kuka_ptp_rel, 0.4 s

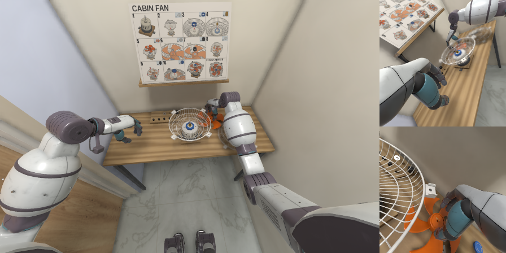R joints 37 13 -6 90 21 -75 -9, 774 -221 64, 0 0 -100, 96 28 0, 64, tips 22 16 153, 34 100 155, 9 100 154. L joints 16 41 -2 135 51 -80 -8, 513 237 225, 14 0 -99, -75 65 -10, 30, tips 21 -33 154, 34 -83 155, 9 -83 154. Torso joints 539. Base. Head -5 51. Camera 142 -7 731, 62 -6 -78, -9 -100 0

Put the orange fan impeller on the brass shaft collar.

R: PTP_REL {A1 -0.34, A2 -0.11, A3 -0.09, A4 -0.40, A5 -0.11, A6 0.73, A7 -0.10}
L: PTP_REL {A1 0.05, A2 -0.01, A3 -0.05, A4 -0.03, A5 -0.02, A6 -0.02, A7 0.01}
L: GRIP(30.6)
